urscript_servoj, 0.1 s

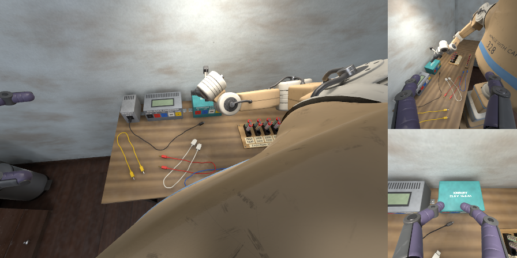R joints 27 47 -62 119 54 -96 132, 425 -378 1018, 52 -37 -77, -58 -82 0, 31, tips 0 -24 146, 0 24 146. L joints 70 44 -30 119 -74 35 170, 305 90 1331, -15 -89 -43, -99 17 0, 126, tips 0 75 146, 0 -74 147. Torso joints 658. Base. Head -38 59. Camera 70 -41 1512, 40 -32 -86, -62 -79 0
servoj([0.4704, 0.8141, -1.0763, 2.0775, 0.9366, -1.6816, 2.3059]) # right
rq_move(192) # right
set_thumb([0.000, -0.024, 0.146]) # right
set_index([0.000, 0.024, 0.146]) # right
servoj([1.2233, 0.7620, -0.5293, 2.0743, -1.2844, 0.6039, 2.9597]) # left
rq_move(0) # left
set_thumb([0.000, 0.075, 0.146]) # left
set_index([0.000, -0.074, 0.147]) # left
set_torso([0.658])
set_base([0.000, 0.000, 0.0000])
set_head([-0.6624, 1.0285])

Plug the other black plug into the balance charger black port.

servoj([0.4716, 0.8135, -1.0775, 2.0761, 0.9355, -1.6819, 2.3072]) # right
set_thumb([0.000, -0.023, 0.146]) # right
servoj([1.2229, 0.7623, -0.5290, 2.0749, -1.2840, 0.6029, 2.9600]) # left
set_base([-0.006, -0.011, -0.1211])
